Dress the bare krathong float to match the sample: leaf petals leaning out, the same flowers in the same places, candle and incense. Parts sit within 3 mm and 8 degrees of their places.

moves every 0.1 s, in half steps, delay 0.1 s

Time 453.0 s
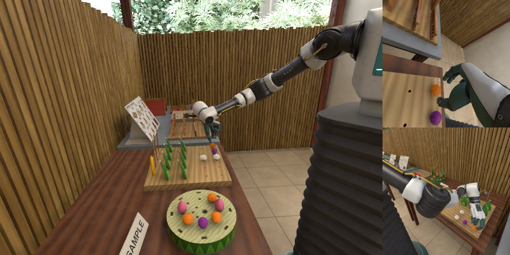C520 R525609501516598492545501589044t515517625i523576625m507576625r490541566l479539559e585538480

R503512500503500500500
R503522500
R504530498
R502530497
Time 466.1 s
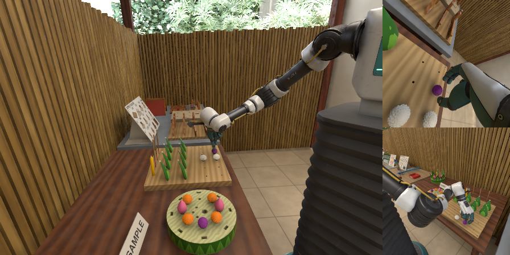C520 R526614484517598498513500599042t515518625i523575625m506575626r490540566l479539559e592547476

R501530498t500506500i500495500m500494500
R501520498
R501510498t500506500i500495500m500494500
R500502497t500506500i500495500m500494500
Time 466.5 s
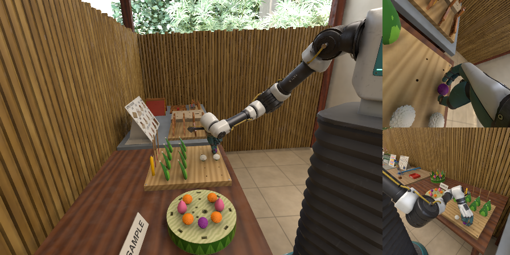C520 R526619484517598498513499599031t515524625i523571625m506569626r490540566l479539559e593551472

Rt500506500i500495500m500494500
Rt500506500i500495500m500494500
Rt500501499i500494500m500500499
Ri500494500
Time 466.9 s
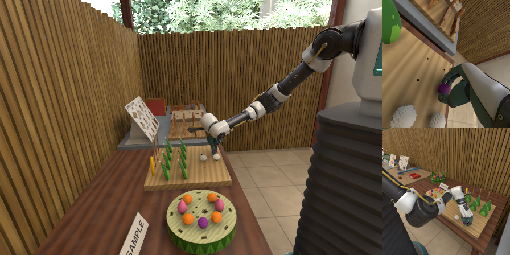C520 R526619483517598498513499599025t515526626i524566626m506566626r490540566l479539559e592551472

Rt500509498i500498499m500496498
Rt501514497i499498498m500493498r500500497l500500498
R501492498
R501484498i499496499r500500497l501500497
